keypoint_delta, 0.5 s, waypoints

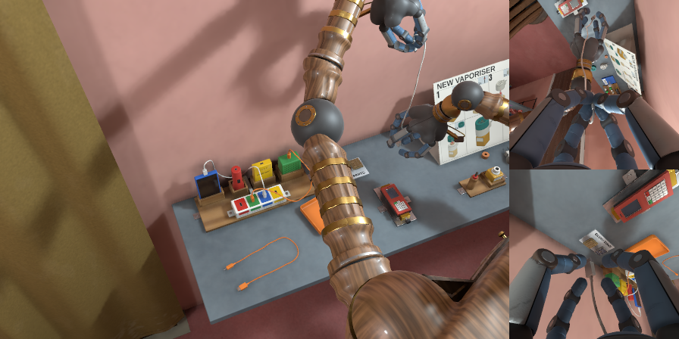R 388 1229 1019, -47 87 17, -82 -35 -46, 41, tips 0 -30 179, 30 0 179, 0 30 179, -30 0 179. L 361 841 1033, 50 87 -4, -56 36 75, 2, tips 0 10 178, 14 1 178, 0 -11 178, -12 1 179. Base. Camera 1425, -5 80 60, 100 6 0

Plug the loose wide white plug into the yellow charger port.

R496503494493488516526510533t500511500i489500500m500489500r512500500 L500500500503498497498501503t500480486i469499478m500531478r532499477 B500500500
